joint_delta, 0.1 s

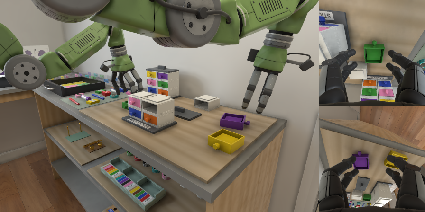R joints 16 13 51 41 68 -144 -153, 558 -289 110, -6 20 -98, -95 -30 0, 72, tips 18 -44 147, 18 43 147, -18 43 147, -18 -43 147. L joints -8 -13 29 106 121 144 44, 447 157 85, 19 1 -98, -6 100 0, 75, tips 18 46 146, 18 -46 147, -18 -45 147, -18 46 147. Torso joints 712. Base. Camera 9 -479 275, 66 69 -32, 72 -70 -2

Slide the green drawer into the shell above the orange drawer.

R500500500500500500500501t500500500i500500500m500500500r500500500 L508518451506552430550501t500500500i500501500r500500500 B500500500
